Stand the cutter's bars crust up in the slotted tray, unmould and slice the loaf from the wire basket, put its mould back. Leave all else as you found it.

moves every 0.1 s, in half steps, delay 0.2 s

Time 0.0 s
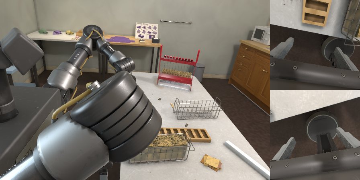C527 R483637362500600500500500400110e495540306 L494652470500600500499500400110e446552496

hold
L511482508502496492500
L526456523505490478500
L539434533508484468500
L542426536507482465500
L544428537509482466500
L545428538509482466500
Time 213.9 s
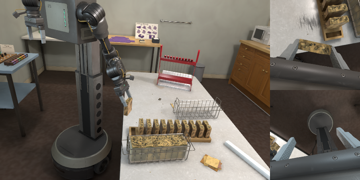C527 R361568522500600500416500554110e308471541 L498650503545588484466500406077e463610586

L502498462500486500500 B500500500
L507498424500472500500
L511500399500462500500
L513506396500462500500
L523520403500464500500
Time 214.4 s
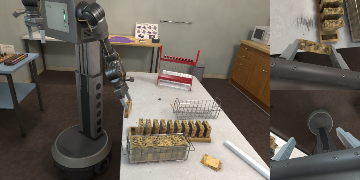C527 R361568522500600500416500554110e307471541 L499650491547588491482500402077e468615570

L530534419499470502500
L536546449499480502500
L536548476497490501500
L523532494498496499500
L509512500
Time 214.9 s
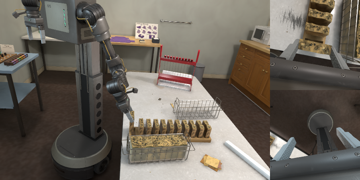C527 R361568521500600500416500554110e307471541 L507659473547588502505500400077e478615548

hold
hold
hold
hold
hold
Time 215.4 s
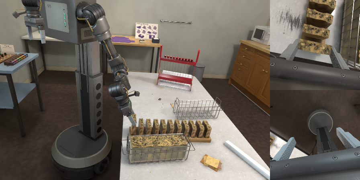C527 R361568521500600500416500554110e307471541 L508661473547588502505500400077e479614548

L500500500
hold
hold
hold
hold
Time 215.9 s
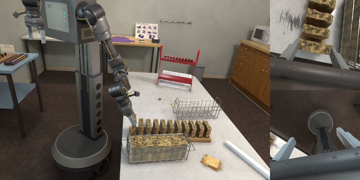C527 R361568521500600500416500554110e307471541 L508661473547588502505500400077e479614548

L500500500
L500504500
L502508501
L503508504
L503510504
L499510502
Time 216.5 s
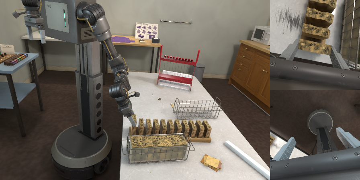C527 R361568521500600500416500554110e307471541 L508663473547588502505500400077e480614549

L500510500
L500510500
L499512502
L497512501
L498510499
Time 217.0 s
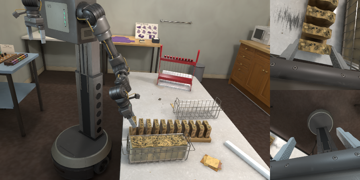C527 R361568521500600500416500554110e307471541 L509666473547588502505500400077e481613549

L500510500
L500508500
L499504502
hold
hold
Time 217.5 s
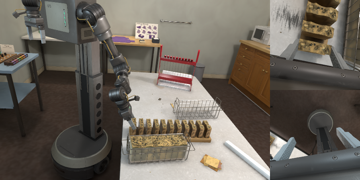C527 R361568521500600500416500554110e307471541 L509668473547588502505500400077e482613549

hold
L500500500500500500518
hold
hold
hold
hold
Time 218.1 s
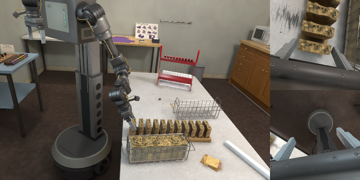C527 R361568521500600500416500554110e307471541 L509669473547588502505500400095e482613549

hold
L500472500
L502444501501500498500
L503422499502500492500
L506414501502500488500e496502491
L511408501502500483500
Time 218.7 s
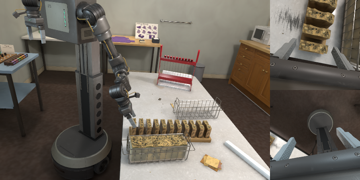C527 R361568521500600500416500554110e308471541 L509659473549587502505500400095e480614549

L511416501501500480500
L509444500501500485500
hold
hold
L499500502
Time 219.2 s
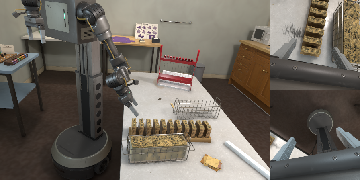C527 R361568521500600500416500554110e307471541 L511643473559581503504500400095e483612547

hold
B501500502
B504500508
B508500516
L499500497 B513500525
L501500498 B518501534
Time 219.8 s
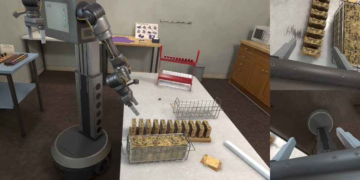C527 R361568520500600500415500553110e308471538 L512643475559581504506500400095e483612547

L501500498500498500500 B522501543
R502500496 B525501550
R503500499 L500502500 B529502556
B533502563
B537502569
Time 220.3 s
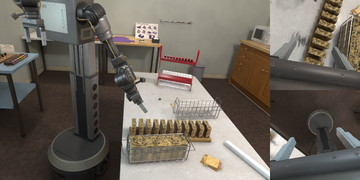C527 R368568505500600500408500539110e312471515 L524643484557581513523500403095e484612551

L501500498 B538503573
B541503579
B543503581
B544503583
B544504586
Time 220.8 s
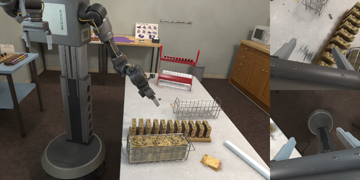C527 R383568483500600500401500513110e327471478 L539643505552581528548500412095e483612559

L501500503 B545504587
B546504586
B545504584
B543504582
L500500500 B542504579
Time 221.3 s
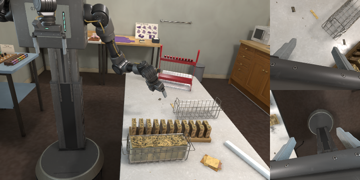C527 R409568464500600500402500481110e356471441 L550643533540581543573500431095e479612567

B540503575
B538503570
B535503565
L500500500 B532502560
B528502552
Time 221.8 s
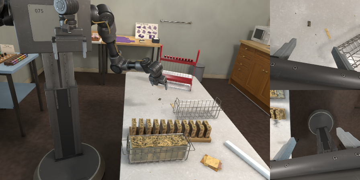C527 R434568454500600500411500455110e390471418 L552643559527581552589500454095e474612572

B525502546
L497498501 B521502540
L498498499 B516501531
B512501523
B507501515
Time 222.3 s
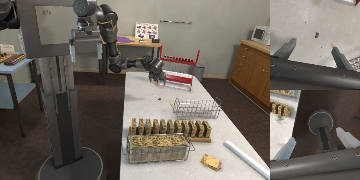C527 R451568451500600500419500442110e413471409 L550643574518581556595500469095e471612575

R496498500 L498498499
hold
hold
hold
hold
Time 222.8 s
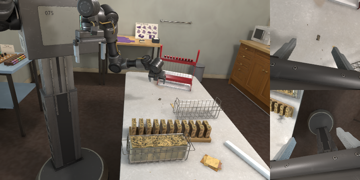C527 R453568451500600500420500440110e416471408 L549643576517581556596500471095e471612575

hold
hold
L500500500
hold
hold
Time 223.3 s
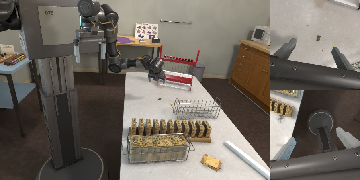C527 R453568451500600500420500439110e416471408 L549643576517581556596500471095e471612575

hold
L501500498 B500500500
L505500491500504500500
L513500480499512502500
L524500463499520502500
L534500446499528502500
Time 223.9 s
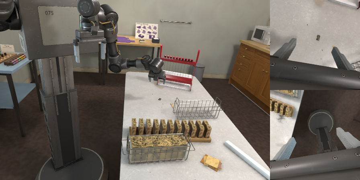C527 R453568451500600500420500439110e416471408 L550643574518581556595500468095e472612575

L542498427498538504500
L549496413500546504500
L553492397503554504500
L556490380503562504500e550496479
L556486367505570503500
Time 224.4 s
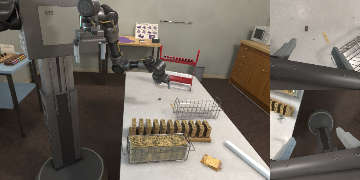C527 R453568451500600500420500439110e416471408 L561642555534582547578503438095e480613570

L554480354508576502500
L550474340512584499500
L540470333514590499500e565488464
L529466327520594497500e570482467
L518464328526598494500
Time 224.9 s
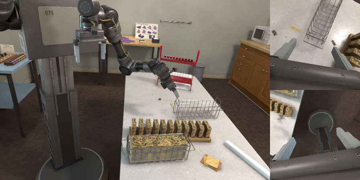C527 R453568451500600500420500439110e416471408 L574636514559578520514514402095e496611562

L506464328533604490500
L492468337536604488500
L479472345543606484500
L467480359546608482500e573452474
L458492380549606481500e564452478
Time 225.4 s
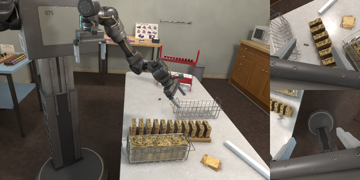C527 R453568451500600500420500439110e416471408 L574629476569572488444542429095e515602552

L448504395552606480500e563448475
L440516413552604480500e561442471
L432530427552602483500e556444471
L427542445551598486500e549448467
L425550462548594492500e545448467
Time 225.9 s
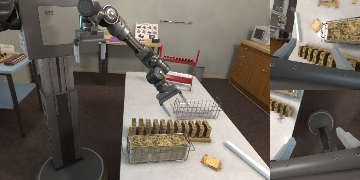C527 R453568451500600500420500439110e416471408 L559632450555573460431567527095e531589545

L425558483548592494500e543446466
L430560503547588498500e540444467
L440560527548584499500e538446471
L454556548547578501500e535444473
L465552565548574503500e531444476
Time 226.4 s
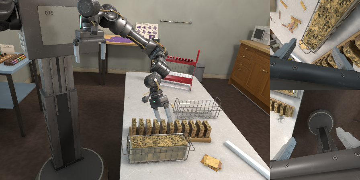C527 R453568451500600500420500439110e416471408 L543645448531587460475548584095e541577537

L473544576546568507500e528444478
L480534583544562510500e526444478
L487524584541556513500e524444477
L492516582538550514500e520448475
L495506577534544516500e517450473
